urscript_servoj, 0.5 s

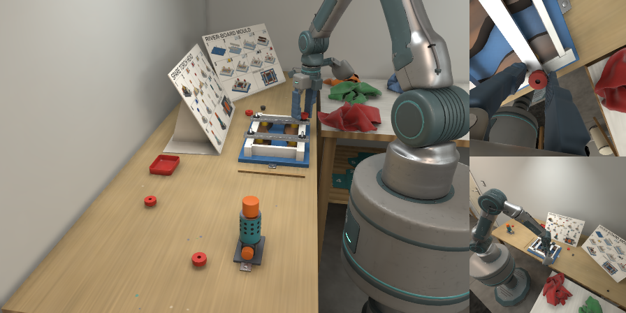R joints 62 31 110 0 39 166, 270 -455 80, 0 0 -100, -76 -65 0, 38. Torso joints 165. Base. Camera 355 831 598, 12 -87 -48, -99 -13 0
servoj([1.0887, 0.5483, 1.9157, 0.0063, 0.6723, 2.9047])
rq_move(147)
set_torso([0.165])
set_base([0.000, 0.000, 0.0000])

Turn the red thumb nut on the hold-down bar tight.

servoj([1.0846, 0.5631, 1.8909, 0.0023, 0.6862, 2.4714])
set_base([0.000, 0.000, 0.0002])
